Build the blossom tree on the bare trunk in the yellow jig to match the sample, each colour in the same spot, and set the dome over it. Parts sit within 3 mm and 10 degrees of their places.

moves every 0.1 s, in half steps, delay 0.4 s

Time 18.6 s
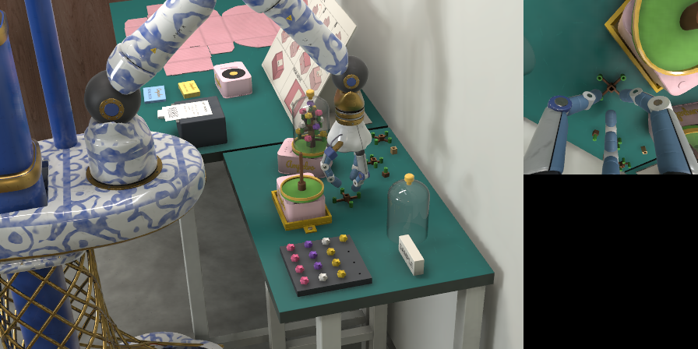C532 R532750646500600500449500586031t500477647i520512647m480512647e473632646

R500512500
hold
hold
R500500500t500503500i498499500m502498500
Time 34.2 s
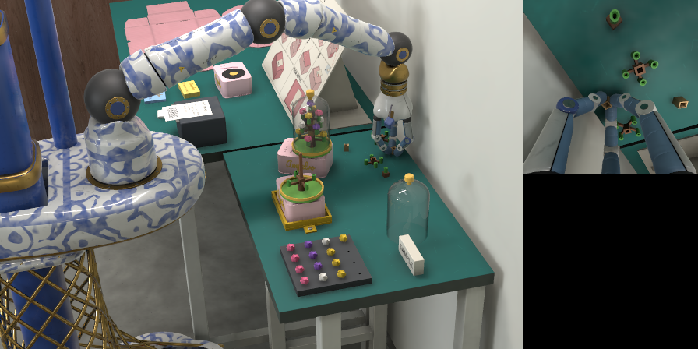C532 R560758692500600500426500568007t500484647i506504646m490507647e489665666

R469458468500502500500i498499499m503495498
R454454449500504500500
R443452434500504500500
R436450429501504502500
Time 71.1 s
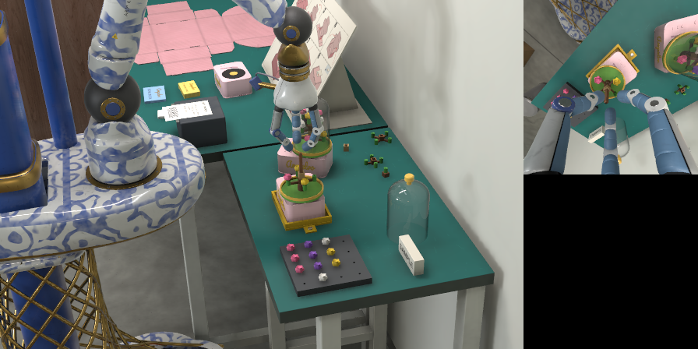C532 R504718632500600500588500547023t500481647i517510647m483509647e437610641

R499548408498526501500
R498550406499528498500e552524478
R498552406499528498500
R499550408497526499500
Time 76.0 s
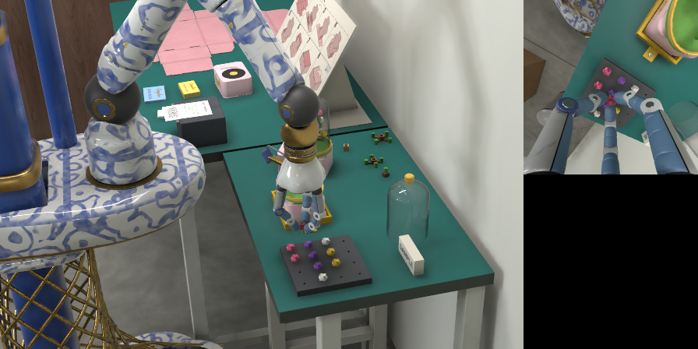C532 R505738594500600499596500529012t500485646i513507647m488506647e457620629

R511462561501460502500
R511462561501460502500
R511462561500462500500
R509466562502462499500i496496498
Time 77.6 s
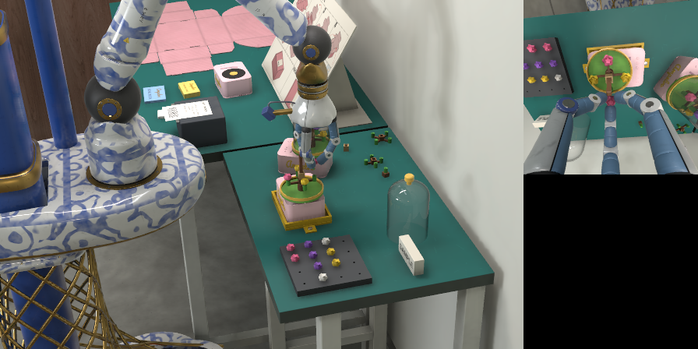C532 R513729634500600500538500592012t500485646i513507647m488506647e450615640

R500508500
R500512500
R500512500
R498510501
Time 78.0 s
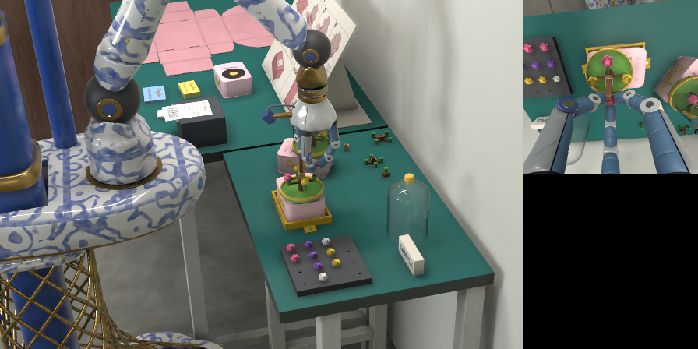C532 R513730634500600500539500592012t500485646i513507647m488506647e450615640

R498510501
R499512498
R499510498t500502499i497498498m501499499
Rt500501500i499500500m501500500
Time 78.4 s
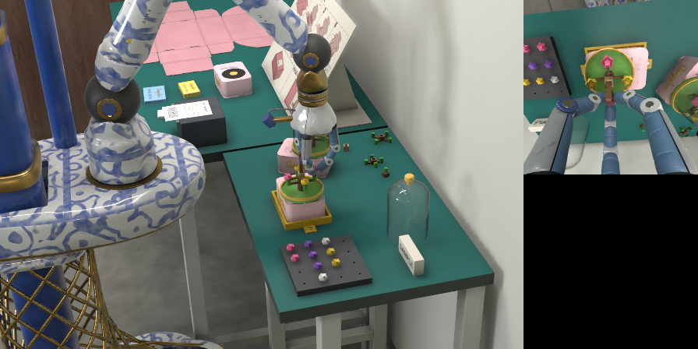C532 R513732634500600500539500592012t500485646i513507647m488506647e452616640

Rt500499500i501500500m499500500
R500500500t500498500i502501500m499501500
Rt500497500i502501500m498501500
Rt500497500i503501500m497502500
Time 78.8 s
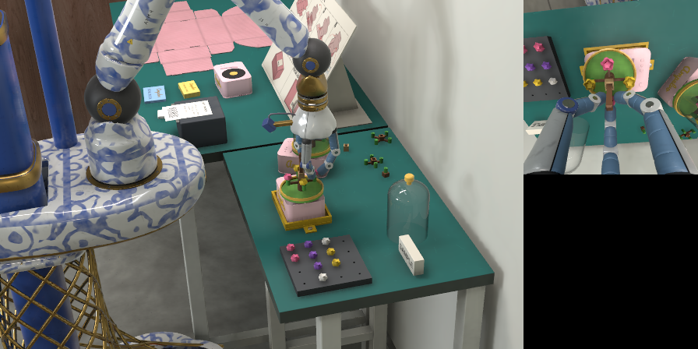C532 R513735634500600500539500592013t500485646i513507647m488506647e453617640

Ri503502500m496503500
hold
hold
hold
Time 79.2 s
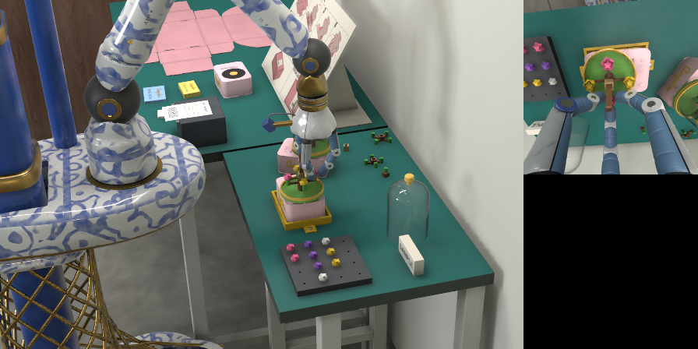C532 R513735634500600500539500592017t500482647i515508647m487507647e453617640

hold
hold
hold
Ri499500499
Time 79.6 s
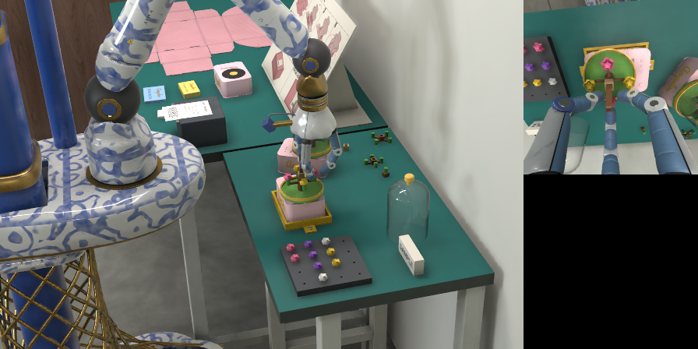C532 R513735634500600500539500592023t500481647i517509647m483510647e453617640

R500496500
R500478500
R501458502t500498500i502501500m498501500
R502440504500498500500
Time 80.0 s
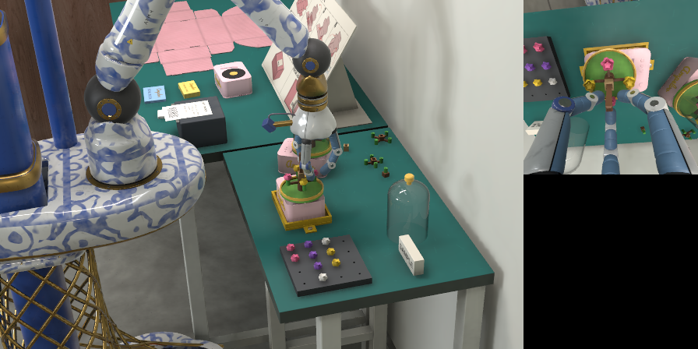C532 R513735634500600500539500592023t500481647i517510647m483510647e453617640

R506436508498496501500t500498500
R515446526500488500500
R527460549500480500500
R540468572501472502500
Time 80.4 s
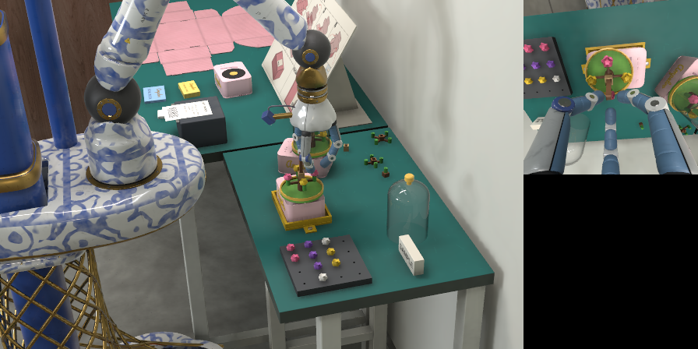C532 R513729634500600500539500592024t500480647i517510646m482510647e450615640

R548468588501464502500
R551468595500462500500
R552468597500460500500
R552472597502460499500e538524535
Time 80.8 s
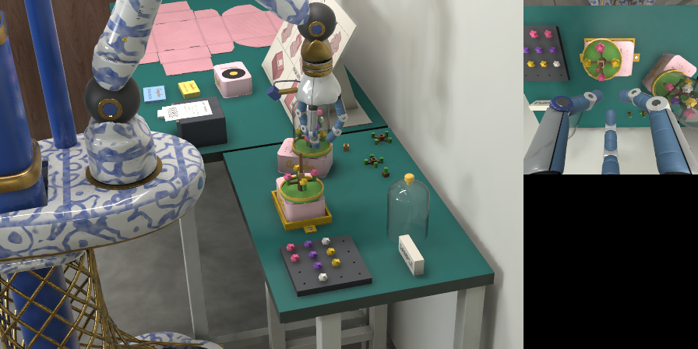C532 R517718641500600500529500596027t500479647i518510647m481511647e446613641

R551484595502460499500
R550506593502462499500
R550528587502464499500
R544554579501468497500
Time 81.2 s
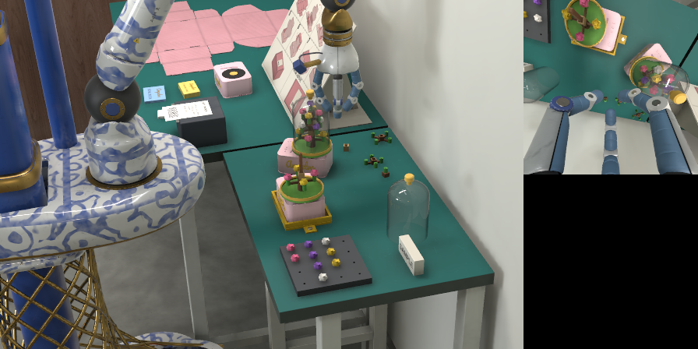C532 R528711661499600499501501600027t500479647i518510647m481511647e453617646

R538572573501472497500
R537582569501472497500
R539584568502472499500
R539586568502472499500
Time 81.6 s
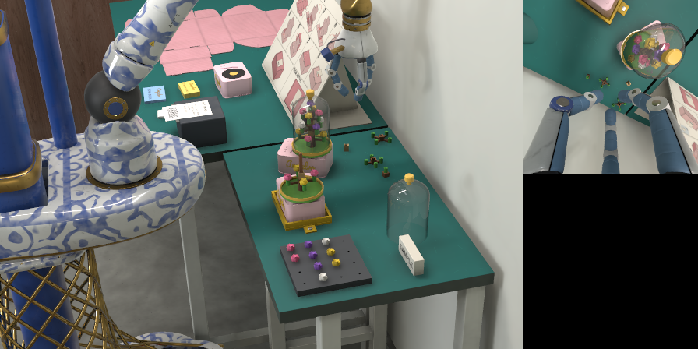C532 R539714680499600500474500597027t500479647i518510647m481511647e464625654

R538584566501474497500
R533578560503476496500
R528570551503480496500
R518554534501486497500
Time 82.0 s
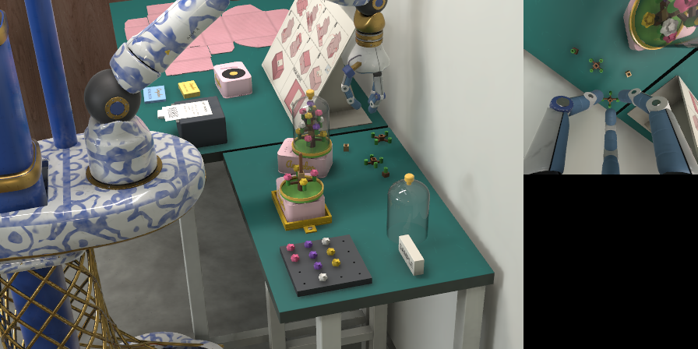C532 R547730695499600499455500589027t500479647i519510647m481511647e476639662

R509538515501492497500
R504520505
R502508499
hold
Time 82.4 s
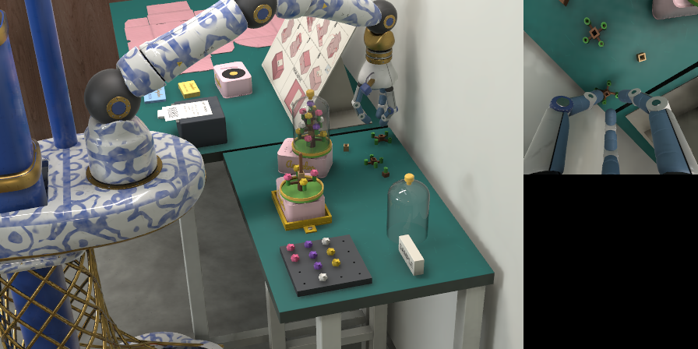C532 R554746707499600500441500580027t500479647i519510647m481511647e485657669

hold
R500502500
R503514501500502500500
R503526501
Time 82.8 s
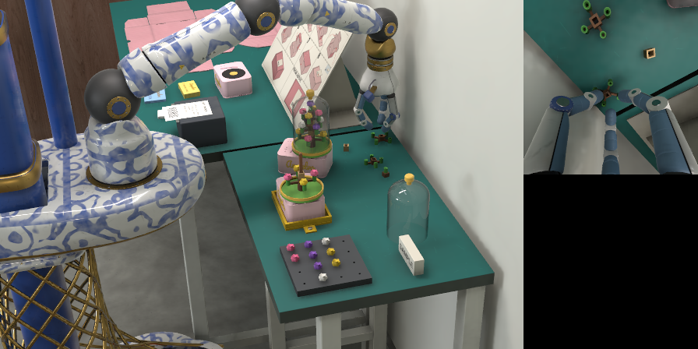C532 R554750708500600500439500579027t500479647i519510647m481511647e486662671

R503532501
R500530500
R497522499
R500512500
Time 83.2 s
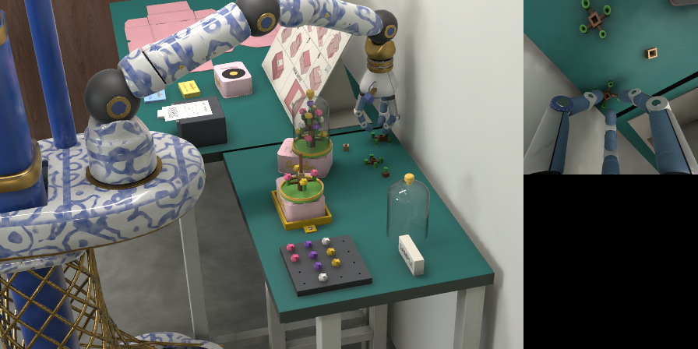C532 R555752708500600500439500580027t500479647i519510647m481511647e486662671

R500504500
hold
hold
Rt500503500i498499500m503498500
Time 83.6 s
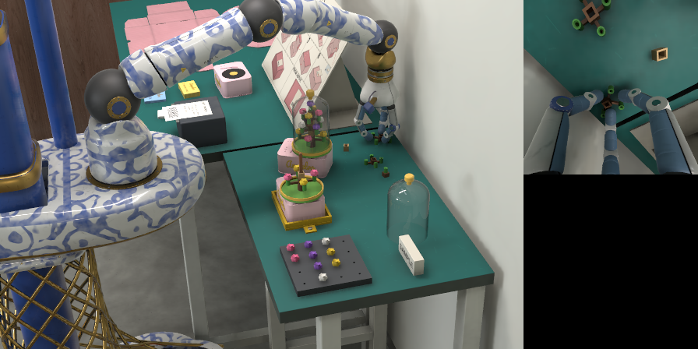C532 R555757708500600500439500580027t500479647i519510647m481511647e488666671

Rt500505500i496498500m505497500
Rt500505500i496498500m505497500
Rt500505500i496498500m506497499
Rt500505500i496498500m506497499
Rt500505500i496498500m505497500
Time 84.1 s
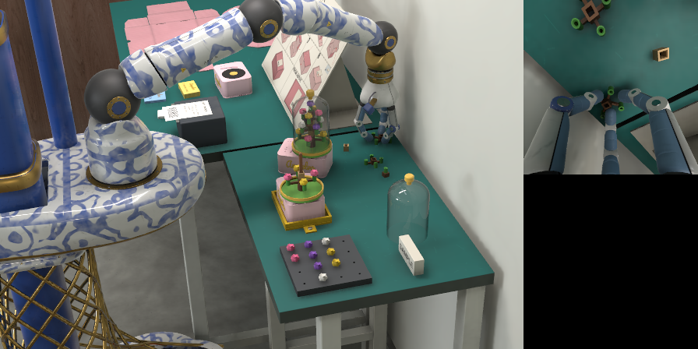C532 R555758708500600500439500580023t500481647i517510647m483510647e488666672

Rt500500499i496497500m500499500
Rt500499499i495497500
Ri495497500
Ri495497500
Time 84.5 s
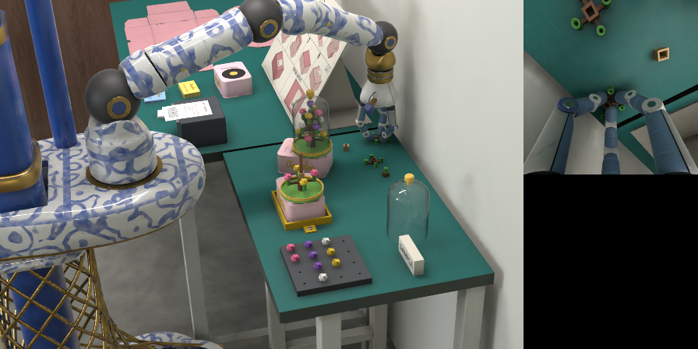C532 R555758708500600500439500580013t500486647i513507647m488508647e488666672

Ri495497499
Rt500502499i497499498m504498498
Rt500503498i497498497m506497497
Rt500504499
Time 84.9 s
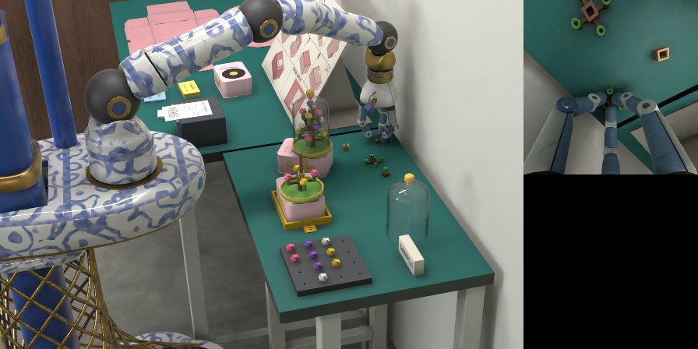C532 R555758708500600500439500580011t500484647i508505647m487507647e488666672

Rm504497498
Ri498499499
hold
R500498500
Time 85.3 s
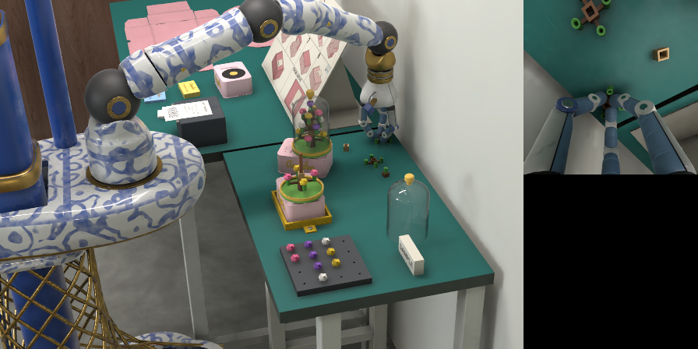C532 R555758708500600500439500580007t500485646i505503645m489507646e488666672

R497482495
R492462488
R484440475
R474424459
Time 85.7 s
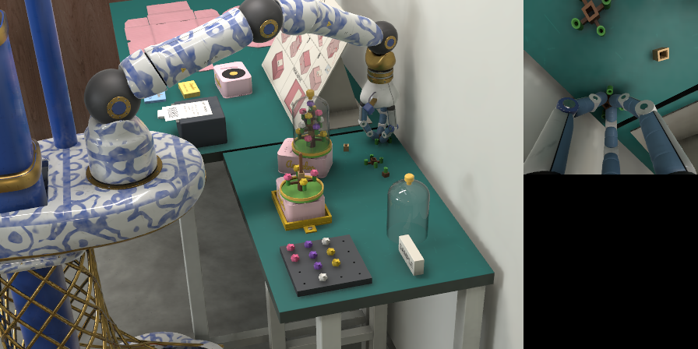C532 R555758708500600500439500580007t500485646i506503645m489507646e488666672

R467414449
R466410447
R466408445
R466408445
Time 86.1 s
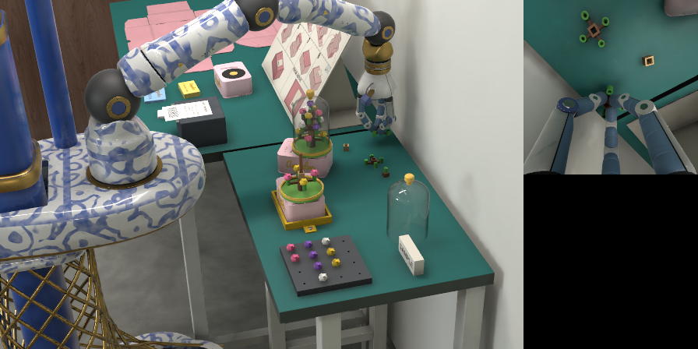C532 R552749704501600500439500580007t500485647i506503645m489507646e486659669

R466408445
R466412445
R461422441
R456434434
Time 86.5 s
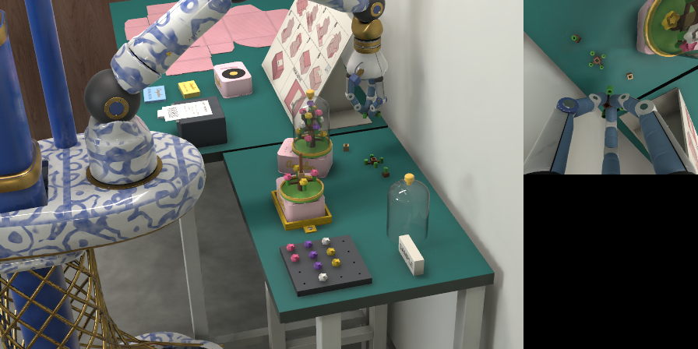C532 R545730693501600501440500580007t500485647i506503645m489507646e477640661

R452448425
R448462416
R443486412
R441506408499498503500
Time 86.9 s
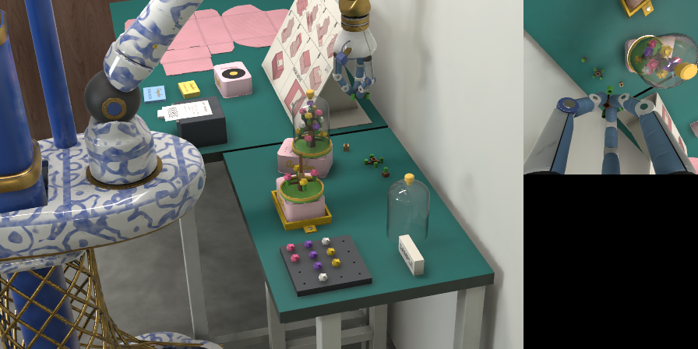C532 R537713681501600500440500580007t500485647i506503645m489507646e466627653

R441518408
R441522408
R442522410
R443522412
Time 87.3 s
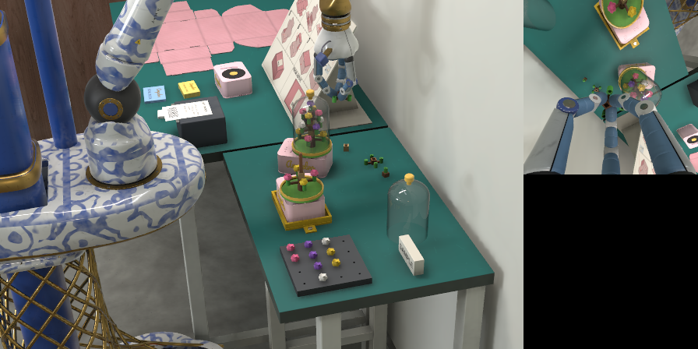C532 R525707664501600500439500580007t500485647i506503645m489507646e453617645

R448524418
R457522432
R470522455
R482520475
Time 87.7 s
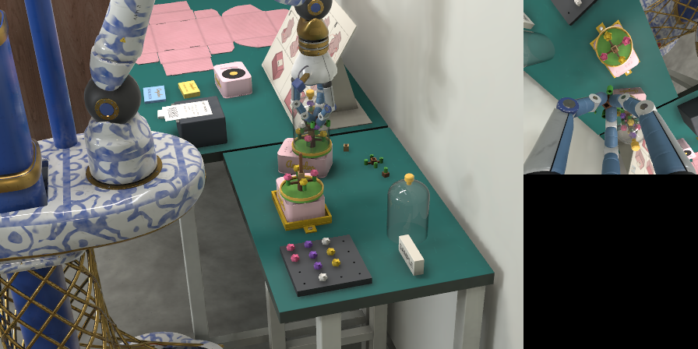C532 R513712645501600500439500579007t500485647i506503645m489507646e442612640

R492514488
hold
hold
R500500500
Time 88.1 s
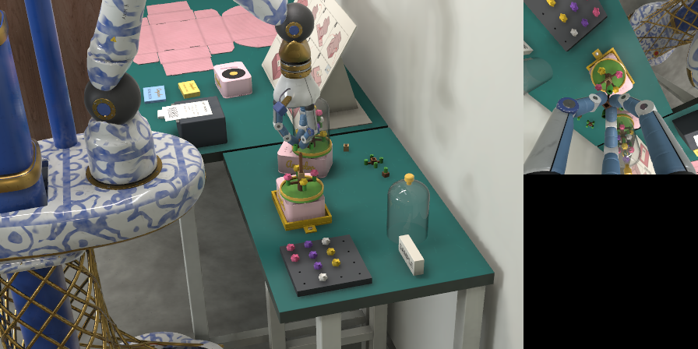C532 R504717633500600500439500579007t500485647i506503645m489507646e436610637

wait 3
R503502501500504500500t500504498i498500500m503496499
R504506503500508500500
R504510503500508500500
R501510502
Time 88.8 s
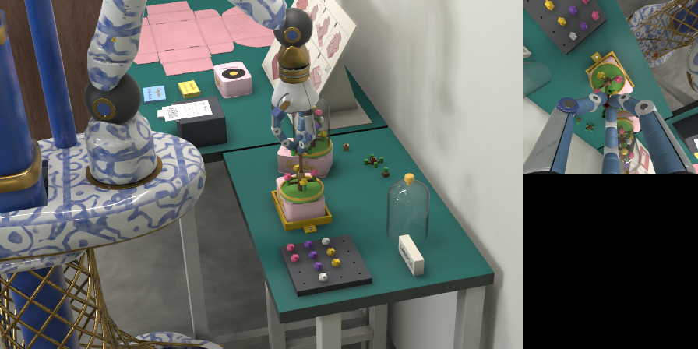C532 R504718632500600500439500579007t500485647i506503645m489507646e437610637

R500510500
R500512500
R500512500
hold
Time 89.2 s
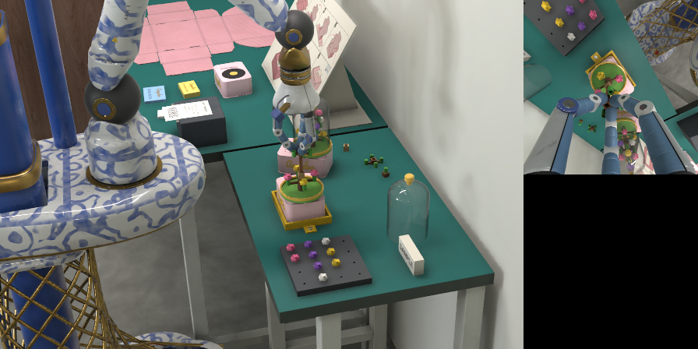C532 R504720632500600500442500582007t500486646i505504646m488507647e438610637

hold
hold
R500510500
R500524500
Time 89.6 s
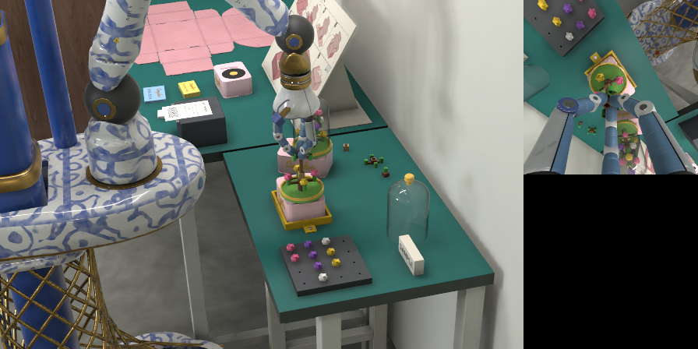C532 R504722633500600500442500582007t500486646i505504646m488507647e439611636

R500534500
R500538500
R500532500
R499522498t500502499i499499499m503497498
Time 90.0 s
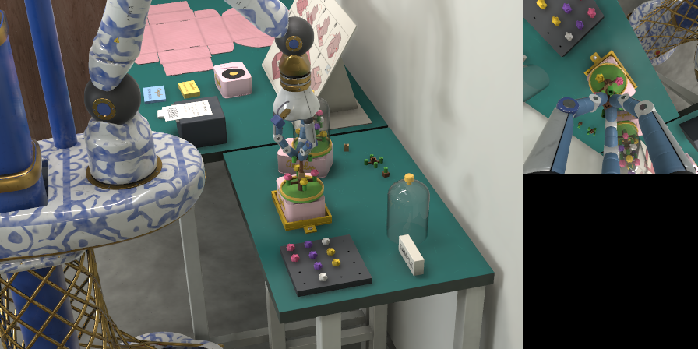C532 R504724633500600500442500582007t500486646i505504646m489507647e440611636

R497510499t500501500m501499500
Rt500499500i501500500m499500500
R497500499t500499500i501501500m499501500
R497500499t500498500i502502501m498501500
